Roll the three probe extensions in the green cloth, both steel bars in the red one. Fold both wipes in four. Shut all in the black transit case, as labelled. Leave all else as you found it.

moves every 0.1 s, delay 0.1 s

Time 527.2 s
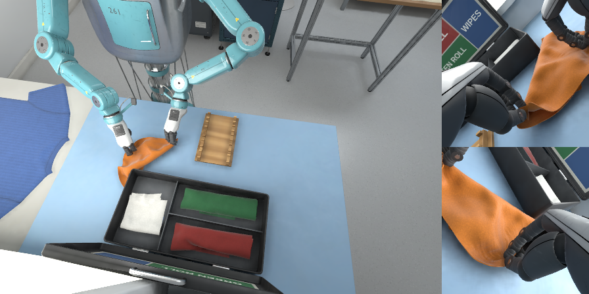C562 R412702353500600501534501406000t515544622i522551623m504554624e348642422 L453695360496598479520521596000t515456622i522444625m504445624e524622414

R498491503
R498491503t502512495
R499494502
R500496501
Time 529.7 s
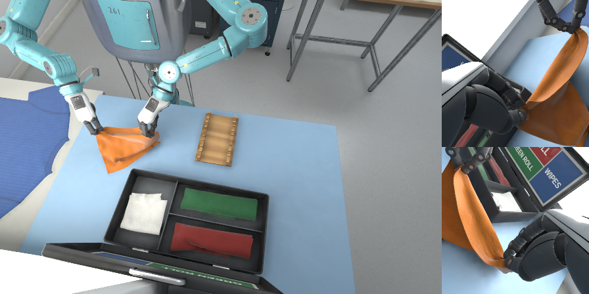C562 R389669357504599490541490409000t515544622i522551624m504554624e318631427 L437668354490598485554518582000t515456622i522444625m504445624e520603406

R484482500499498499500 L484482497500506500500
R483481500498499499500 L484483497500506500500
R483482500498499499500 L483483498501506500500
R482483500 L483483498501505500500
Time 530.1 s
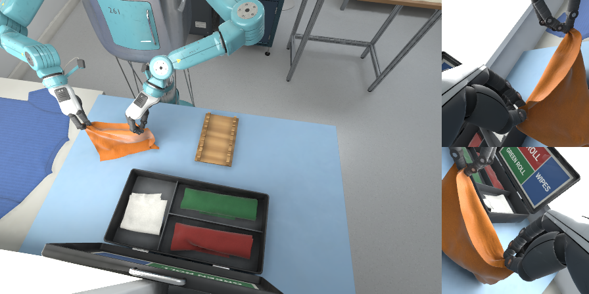C562 R382661357506599488543487411000t515544622i522551624m504554624e311627429 L430660352489598486562518577000t515456622i522444625m504445624e516598403

R481483501500499500500 L482484498500504500500
R481484500499499500500 L482485498500503500500
R480484500 L481485498500503500500
R480485500500499499500e485487508 L480486498500503500500e485488492
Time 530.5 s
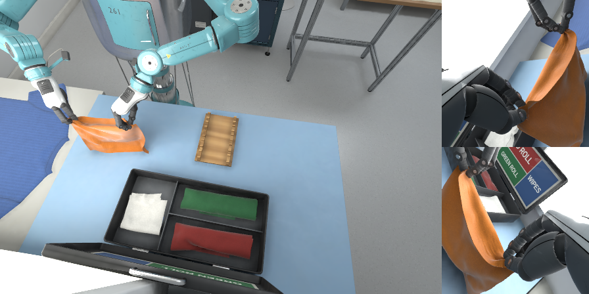C562 R374654357506599487544485411000t515544622i522551624m504554624e305623432 L422653352488599487566517573000t515456622i522444625m504445624e511594399

R479486500 L480486498500503500500
R479486499499499500500 L480486498500503500500
R480486500 L480487498500503500500
R479486500 L480487498500503500500
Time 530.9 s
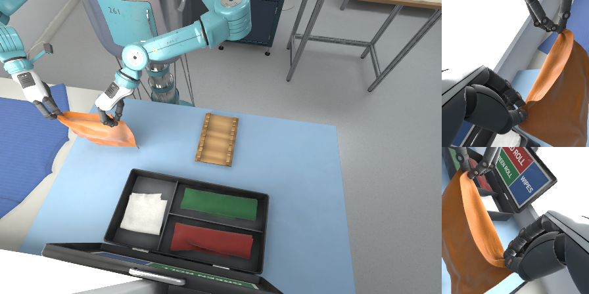C562 R365648357507599486545484412000t515544622i522551624m504554624e300618436 L413647351488599488569517570000t515456622i522444625m504445624e504590396

R479486500500499500500 L481487499499503500500
R481487500499499499500 L482488499499502500500
R484490500 L484489499500502500500
R488493500 L488492499500502500500
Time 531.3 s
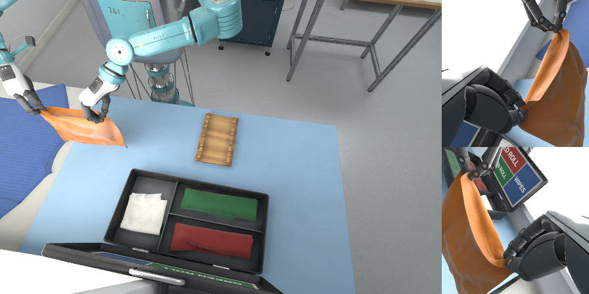C562 R357642357508599485546483413000t515544622i522551624m504554624e296615439 L405642351488598488572517567000t515456622i522444625m504445624e497587394

R492494499 L493494499
R496497500 L497497499500501500500
hold
R500500500
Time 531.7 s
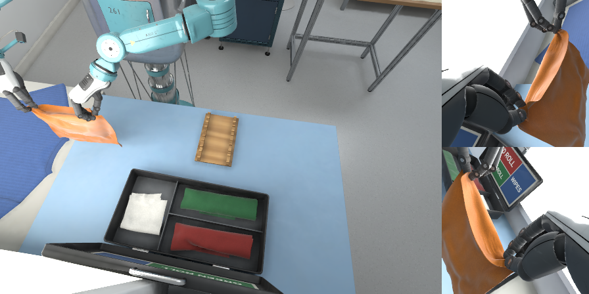C562 R354640357508598485546483413000t515544622i522551624m504554624e295614440 L402640350487598488573517566000t515456622i522444625m504445624e496586394

hold
hold
hold
hold
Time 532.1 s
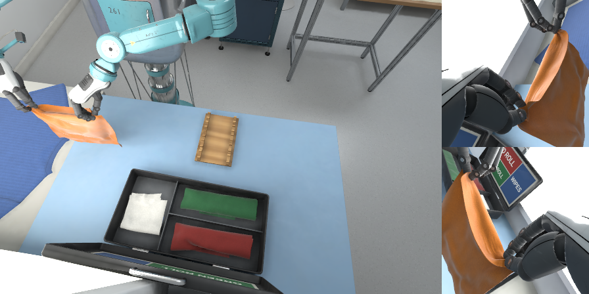C562 R354640357508599485546483413000t515544622i522551624m504554624e295614440 L402640350487598488573517566000t515456622i522444625m504445624e496587394

hold
hold
hold
hold
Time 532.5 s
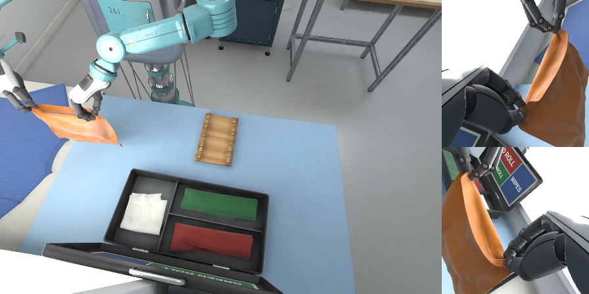C562 R354640357508599485546483413000t515544622i522551624m504554624e295614440 L403640350487598488573517566000t515456622i522444625m504445624e496587394

hold
hold
hold
hold
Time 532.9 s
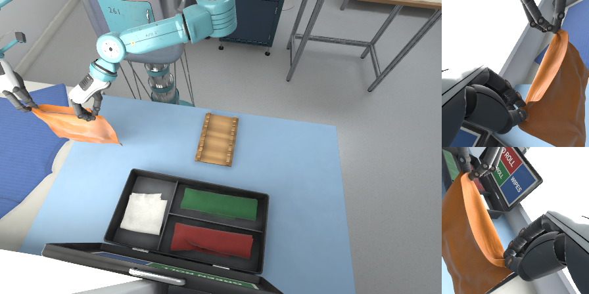C562 R354640357508599485546483413000t515544622i522551624m504554624e295614440 L403640350487598488573517566000t515456622i522444625m504445624e496587394

hold
hold
hold
R500500503500499500500 L500500503
R500501507 L500500507
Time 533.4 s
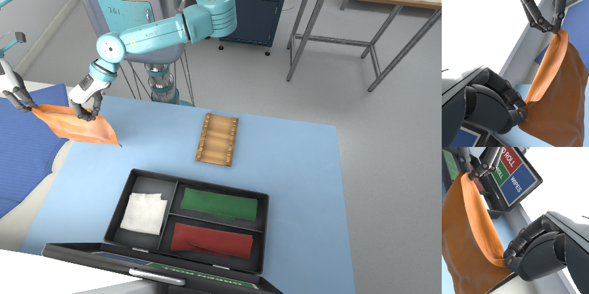C562 R354640357508599485546483413000t515544622i522551624m504554624e295614440 L403640350487598488573517566000t515456622i522444625m504445624e496587394

R500501511 L500500511501501500500
R501501515501499501500 L501501515501501499500e504495502
R501502518 L501501518501501499500
R501503521502499501500 L501501520501501499500
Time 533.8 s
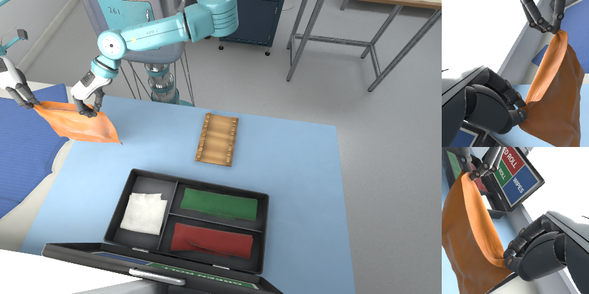C562 R354640362507599486547484413000t515544622i522551624m504554624e292614444 L403640356488599489574516565000t515456622i522444625m504445624e497585394

R500503521502498500500 L501501521501501499500
R501502521501498500500 L501501521501502499500
R501502521501499501500 L501501521501502499500
R501502521501499501500 L500500522501501499500
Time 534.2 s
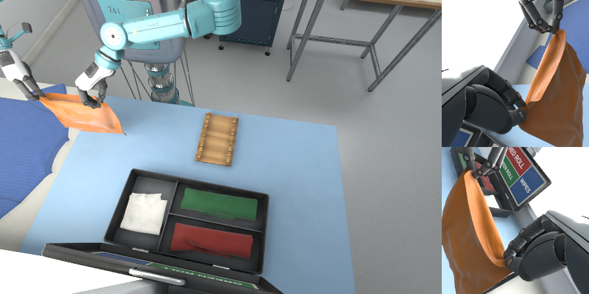C562 R355642372507599487549486414000t515544622i522551624m504554624e289613449 L403641365489599491576514564000t515456622i522444625m504445624e499585395

R501502521502498501500 L500501522501501499500
R500502521 L501501521501502499500e500496501
R501502521501499500500 L501501521501502498500
R501503521502498501500 L501500521
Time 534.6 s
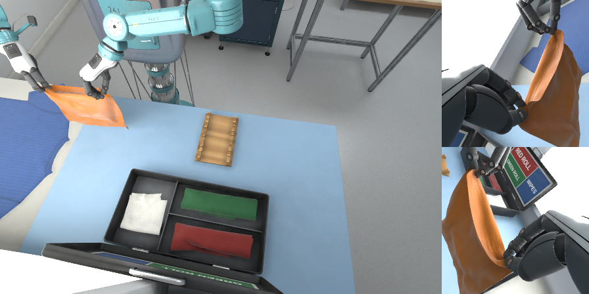C562 R355643381506599489551488415000t515544622i522551624m504554624e286613455 L404641374490599492577513562000t515456622i522444625m504445624e500584395

R501502521 L501501521501501499500
R501503522 L501501521501502499500
R501503521501499500500 L501501521501502499500
R500502521502498501500 L501501521501501499500
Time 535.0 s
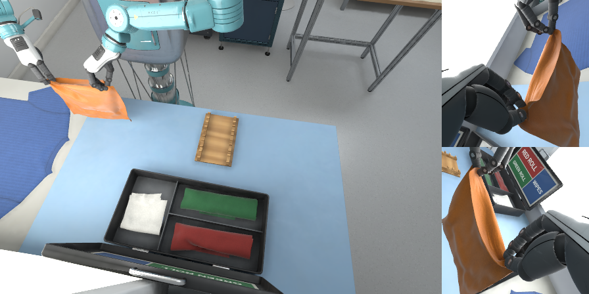C562 R355644390505599491552489415000t515544622i522551624m504554624e284611461 L404641383492599493579511561000t515456622i522444625m504445624e500584395

R500502521502498501500 L501501521502501499500
R501502521 L500501521502502499500e496494499
R501502519501499500500 L501501519e496495499
R501502516501498501500 L501501517500501499500
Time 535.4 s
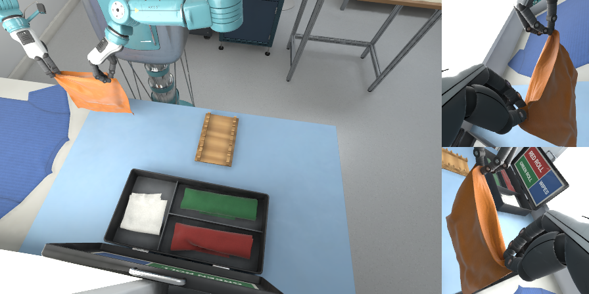C562 R356644399505600493554491416000t515544622i522551624m504554624e282609466 L405642392493600495580508560000t515456622i522444625m504445624e499583395

R501501512 L500501513501501499500
R500501508 L500500508
R500502503501500500500 L500501503
R500503499 L500502499
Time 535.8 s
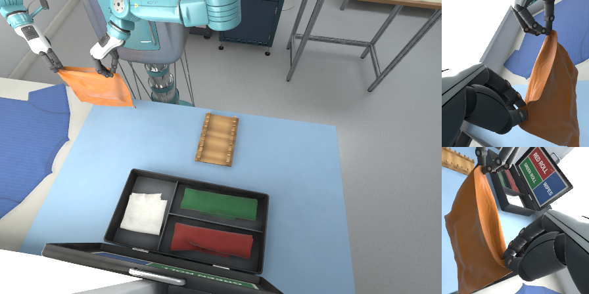C562 R356645404504600494556493417000t515544622i522551624m504554624e281608468 L405642397494600496581507559000t515456622i522444625m504445624e498583395

R499504495 L499505495
R499505493e501498496 L499506493
R499507492e501500496 L499506492
R499507491 L499507491
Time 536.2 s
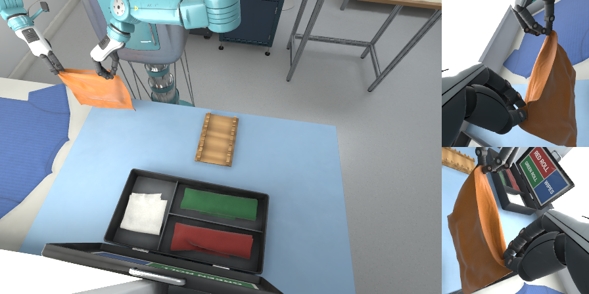C562 R356647402504600494556493417000t515544622i522551624m504554624e282608467 L405644395494600496581507559000t515456622i522444625m504445624e498585395

R499508491 L499508490
R499508491 L499508491
R498508491 L499508491
R498508491 L499508491
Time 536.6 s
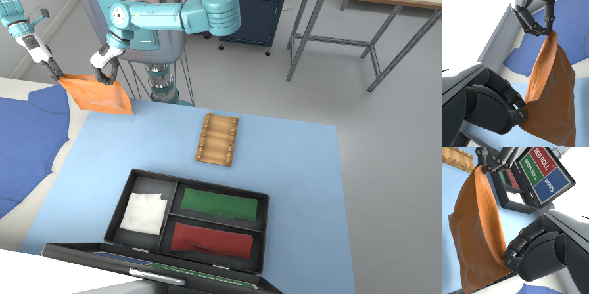C562 R355650398504600494556493417000t515544622i522551624m504554624e283610465 L404647391494600496581507559000t515456622i522444625m504445624e498587394

R499508491 L499508491
R499508491 L499508491
R499508491 L499508491
R499508491 L499508492
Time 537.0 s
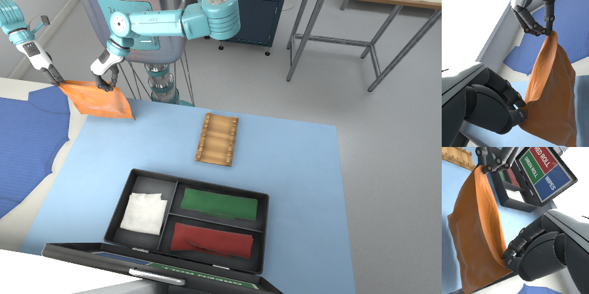C562 R355654394504600495556493417000t515544622i522551624m504554624e284612463 L404651387494600496581507559000t515456622i522444625m504445624e498589394

R499508492 L499509492
R499508492 L499509491
R499509492 L499508491
R499509492 L499508492
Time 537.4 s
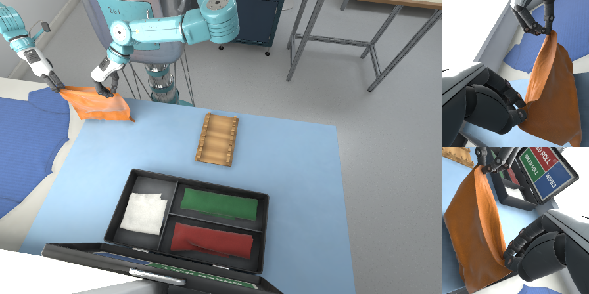C562 R354657390504600494556493417000t515544622i522551624m504554624e285615461 L403654383494600496581507559000t515456622i522444625m504445624e497592394

R499508492 L499508492
R498508491 L499508492
R499508491 L499509492
R499509491 L499509491e496501499
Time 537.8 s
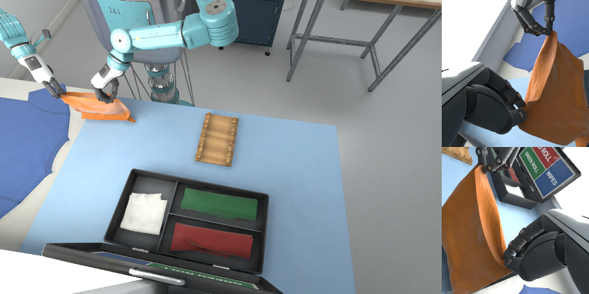C562 R353661387504600495556493417000t515544622i522551624m504554624e286617459 L403658380494600496581507559000t515456622i522444625m504445624e497594393

R499509492 L499509491
R498508492 L499508492
R499507493 L499508493
R500506494 L499506493
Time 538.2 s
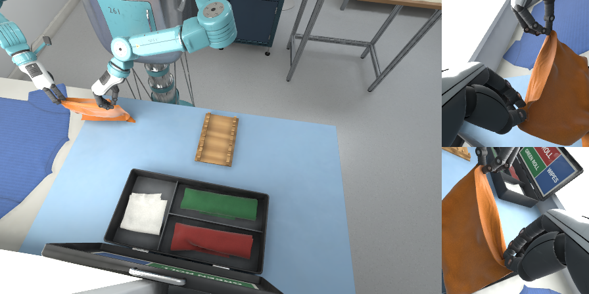C562 R353665383504600494556493417000t515544622i522551624m504554624e287618457 L402662376494600496581507559000t515456622i522444625m504445624e495595393

R499505495 L499505495
R499504496 L499503497
hold
hold
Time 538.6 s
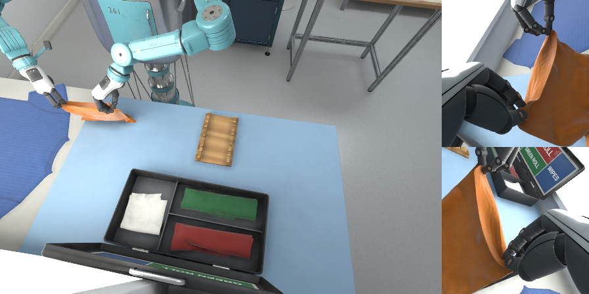C562 R353667381504600494556493417000t515544622i522551624m504554624e288619457 L402664374494600496581507559000t515456622i522444625m504445624e495596393

hold
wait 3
R500498498 L500498498
R500495496 L500496496
R500492493 L500493493
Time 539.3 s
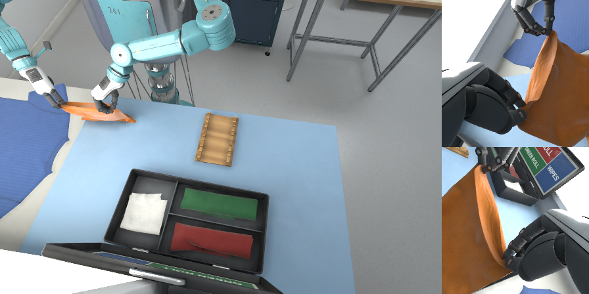C562 R353666380504600494556493417000t515544622i522551624m504554624e288619456 L402663373494600496581507559000t515456622i522444625m504445624e495595393

R500490491 L500490490
R499488488 L499487488
R499487487 L499486487
R500486486 L499486487
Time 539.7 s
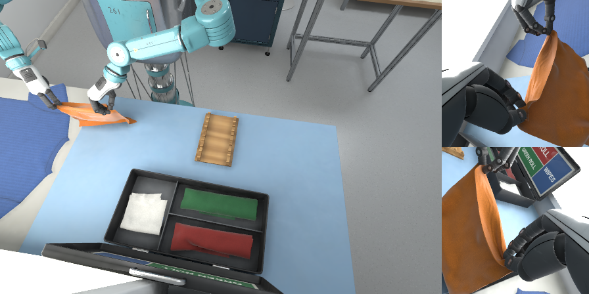C562 R352661376504600494556493417000t515544622i522551624m504554624e289618452 L402658369494600496581507559000t515456622i522444625m504445624e494592393

R499485486 L500486486
R499485486 L499486486
R499487486 L499486486
R499488485 L499487485
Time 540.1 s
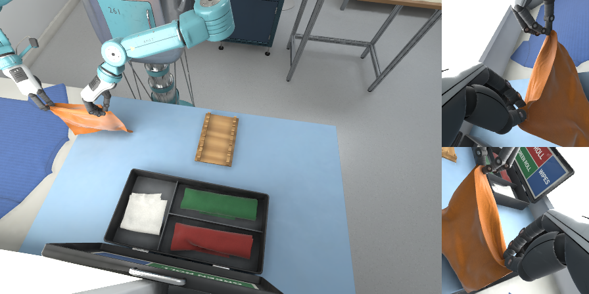C562 R352655370504600494556493417000t515544622i522551624m504554624e291617447 L401652363494600496581507559000t515456622i522444625m504445624e493588393

R499488484 L499488484
R498489484 L498489483e493493499
R498490483 L498490483e493494499
R497490483 L498491483e493495499
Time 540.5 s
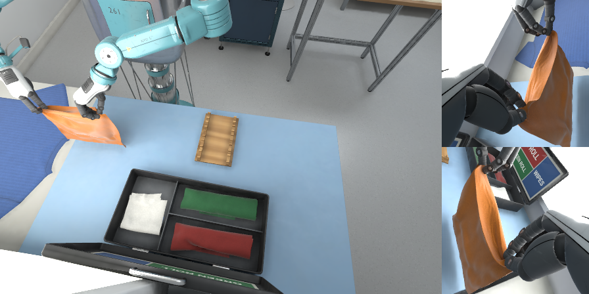C562 R351650363504600495556493417000t515544622i522551624m504554624e294616442 L400647356494600496581507559000t515456622i522444625m504445624e491585393

R498491483 L498491483
R498492482 L498492483
R498492482 L498492483
R498492484 L498493484
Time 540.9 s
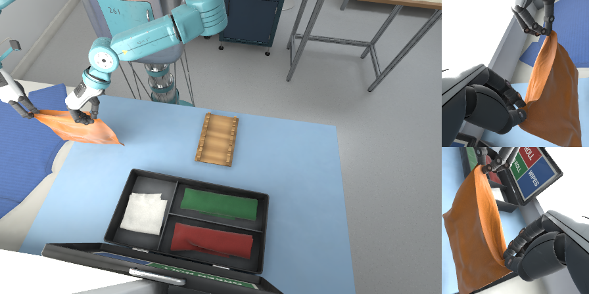C562 R350646355504600495556493417000t515544622i522551624m504554624e297615437 L399643348494600496581507559000t515456622i522444625m504445624e488585392

R498494487 L498493486
R498495490 L498495490
R499497493 L499497493
R500498496 L500498496
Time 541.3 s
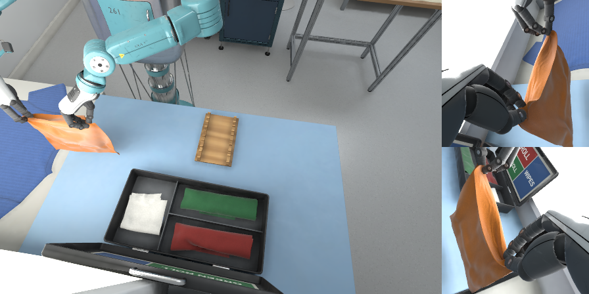C562 R350644350504600495556493417000t515544622i522551624m504554624e300614434 L399641344494600496581507559000t515456622i522444625m504445624e485585391

R500499499
hold
hold
hold
